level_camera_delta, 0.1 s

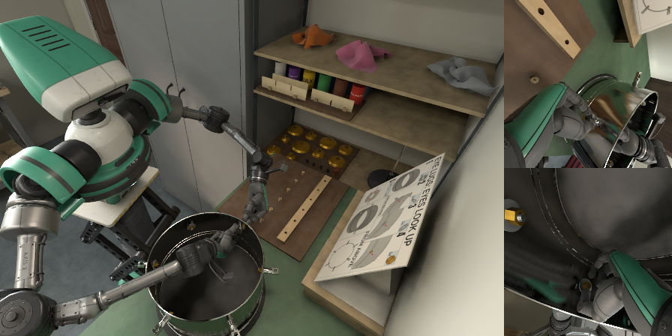R -42 721 499, 54 0 84, -11 99 7, 10, tips 18 29 106, 18 66 107, 7 43 72, -10 40 63, -21 39 56. L -15 719 533, -55 -1 -84, -41 -87 27, 0, tips 14 -39 124, 16 -53 125, 6 -45 63, -10 -43 56, -22 -42 51. Base. Camera 833, 0 68 73, 100 0 0

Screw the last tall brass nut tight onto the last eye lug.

R500501500478500467501i499499500m499501502r500500501l500500502 L499499501528501541500t502487495i502512496m500500500r500500500l500500500 B500500500
